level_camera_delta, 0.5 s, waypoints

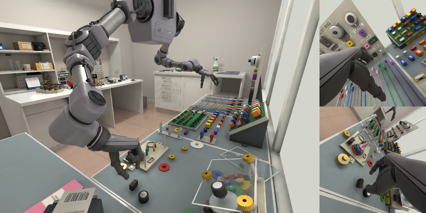R -88 324 360, 32 93 -18, 65 -8 75, 19, tips 15 23 124, 23 70 126, 5 44 74, -11 40 66, -27 38 60. L 381 201 1116, 20 97 -13, -81 24 53, 96, tips 15 12 123, 26 -105 124, 5 -106 125, -16 -106 122, -40 -102 103. Base. Camera 391, 0 31 95, 100 1 0

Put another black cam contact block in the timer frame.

R505499496498498496501t501499500i500500500m500500500r500500500l500500500 L500500500 B500500500
